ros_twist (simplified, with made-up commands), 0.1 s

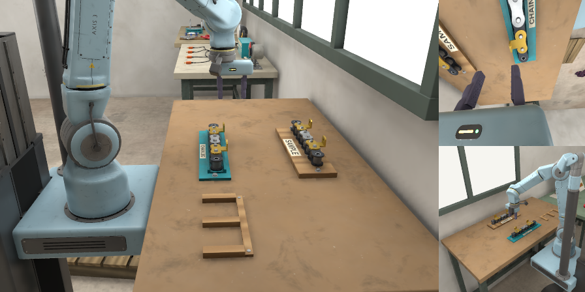R 369 164 144, 1 0 -100, -100 1 -1, 49. Camera 316 -816 422, 4 92 -40, 100 -5 0

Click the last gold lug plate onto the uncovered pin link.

twist: {linear: {x: 0.006, y: -0.002, z: 0.116}, angular: {x: 0.01, y: -0.06, z: 0.00}}
gripper: {position: 0.072}
